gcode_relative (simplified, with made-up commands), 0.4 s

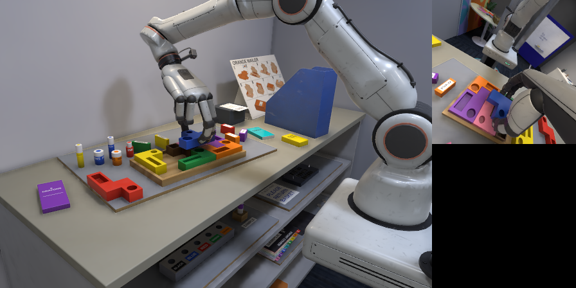R 578 48 842, -1 -1 -100, -98 21 1, 64, tips 21 23 177, 34 108 178, 9 109 178, -15 60 80, -31 59 73. Base. Camera 13 748 1158, 53 -76 -36, -81 -58 3

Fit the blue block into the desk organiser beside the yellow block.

G91 G1 X31.0 Y55.7 Z-6.1 A0.0 B0.0 C0.0 S49.6
